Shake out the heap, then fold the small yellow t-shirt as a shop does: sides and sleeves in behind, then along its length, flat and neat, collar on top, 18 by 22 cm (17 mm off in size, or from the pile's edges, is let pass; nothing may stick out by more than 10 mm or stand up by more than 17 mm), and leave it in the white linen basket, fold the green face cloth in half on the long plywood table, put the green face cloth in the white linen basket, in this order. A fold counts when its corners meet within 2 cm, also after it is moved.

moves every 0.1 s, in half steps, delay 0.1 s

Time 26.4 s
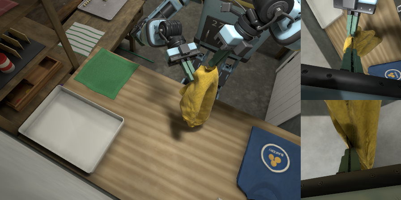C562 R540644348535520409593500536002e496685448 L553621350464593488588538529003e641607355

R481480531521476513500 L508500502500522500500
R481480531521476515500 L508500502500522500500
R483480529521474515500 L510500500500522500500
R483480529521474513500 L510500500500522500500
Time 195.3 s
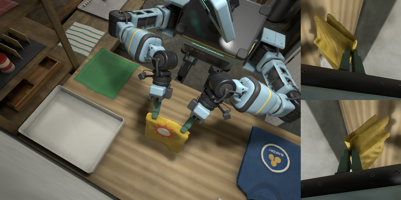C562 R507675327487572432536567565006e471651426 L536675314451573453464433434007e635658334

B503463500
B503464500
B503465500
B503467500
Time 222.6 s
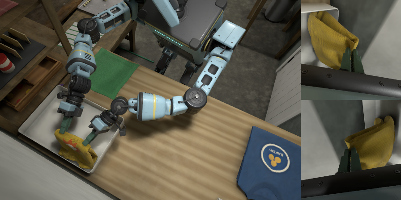C562 R413705320466545417522589539004e431679443 L440704308435543438479411460005e553683349

R516516533508500496500 L517516529508500496500
R516518533508500496500 L517518531508500496500e514494491
R515520531510500496500 L517518531510500494500e512496493
R517520531510500496500 L515518531510500494500e510502496
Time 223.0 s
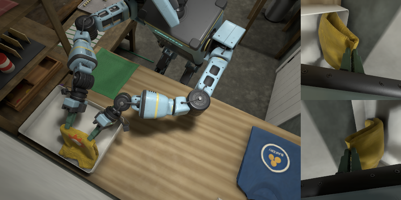C562 R416708327468550420524586544004e427679448 L444707314436548440476414456005e556684347

R515520529508500496500 L515522531508500496500
R515522527508500496500 L515522527508500496500
R513522527510500496500 L515522525510500496500
R515522525510500496500 L513522525510500496500
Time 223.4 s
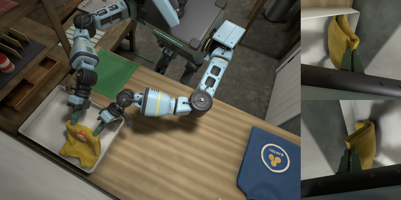C562 R419713333469556423527583549004e424680452 L448712320438554443473417450005e558685346

R513524525510500494500 L513522525508500496500
R511524526508500494500 L513522523508500496500
R511524524508500496500e494496508 L511522524508500496500
R513524521510500496500 L511522522510500496500
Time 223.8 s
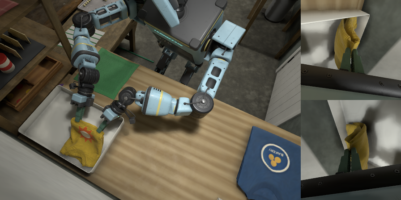C562 R422717339472562427530578554004e423681454 L451716326440560447470422445005e560687346

R513522521510500496500 L513524521510500494500
R511524522508500496500 L513524521508500494500
R511524522508500496500 L511524522508500496500
R509524520510500496500 L511524520508500496500
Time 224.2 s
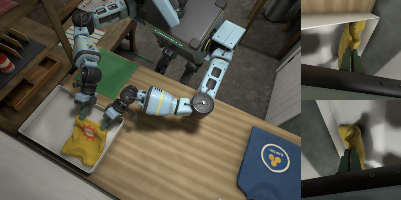C562 R425722343474567431532574559004e422681456 L453721330442565451468426441005e561688345

R511522520510498496500 L511522518510500496500
R511522520508500496500 L509522520510500496500
R509524518508500496500 L509524520508500496500e502502500
R509524518508500496500 L509524518506500496500
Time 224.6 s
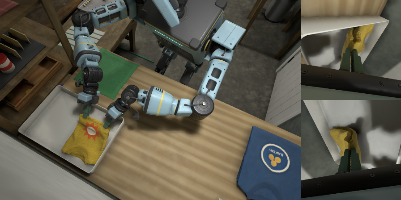C562 R427727347476572435535569564004e421682457 L455726334444570455465431436005e561690345

R509522516506500496500 L509522516506500496500
R507522516506500496500 L509522516508500496500
R507520514508500498500 L507518514508500498500
R507518512508500498500 L507518512506500498500
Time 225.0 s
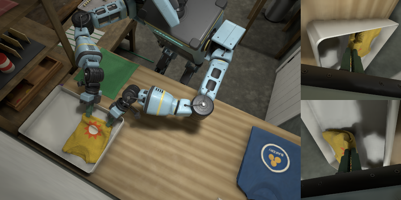C562 R429732351479576438537565567004e420683459 L457731338446574459463436433005e562692345

R506516510506500496500 L506518510506500496500
R504516510506500496500 L504516510506500496500
R504514508506500498500 L502514510506500498500
R504514508506500498500 L504512508506500498500
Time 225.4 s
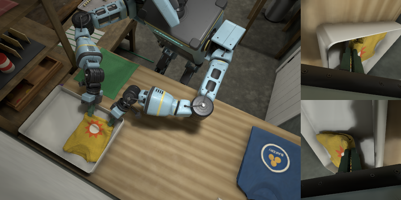C562 R430736353481579442538561570004e420684459 L459735340448577462462440430005e562693346

R504510506506500498500 L504510506506500498500
R500506504
hold
R500500500
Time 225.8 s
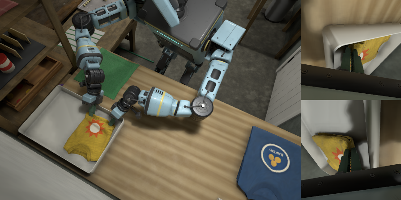C562 R431738354482581445539558572004e421684458 L459737342449579465461442428005e562694346

hold
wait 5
R500500500500500500510 L500500500500500500510
R500500500500500500505 L500502500500500500504
R500502502500500500511 L500502502500500500508
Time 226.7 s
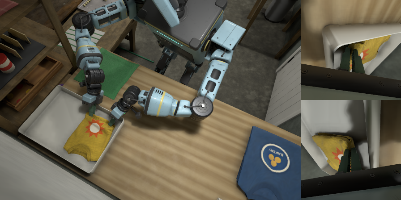C562 R431738354482581445539558572012e421684458 L459737342449578464461442428013e562694346

hold
hold
hold
L502500500
R502494504 L504494502
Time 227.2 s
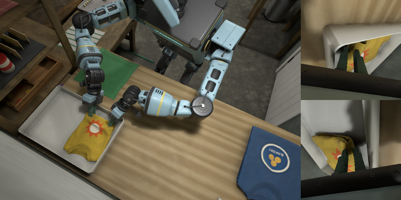C562 R431738355482581445539558572015e420685459 L459737342449578464461442428015e562694346

R502486510 L508488506
R505480514502500498500 L512480509502500498500
R505476516504500498500 L515474511504500498500
R507472518504500498500 L517470511504500498500
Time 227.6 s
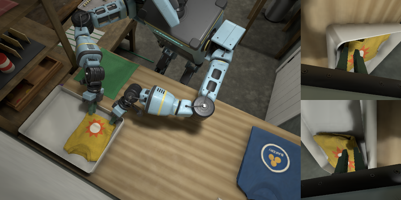C562 R432735357482582445539557572015e420683460 L461734343450579465461443428015e563693345

R507470518506500498500 L517470511506500498500
R505468516508500496500e498472502 L515468511508500496500
R505468514512500493500 L512468509512500493500e502474496
R505468514514500493500 L510468508512500493500
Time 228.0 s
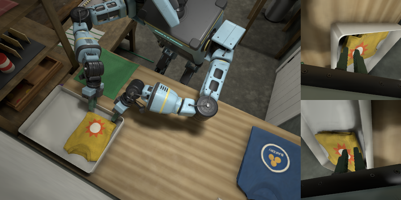C562 R433728360484585449541552575015e419679461 L465728346452582469459448425015e565690344

R504470510512500493500 L510470506512500493500
R502474508512500493500 L510476506514500493500
R502478508512500495500 L508478506512500493500
R502488504508500498500
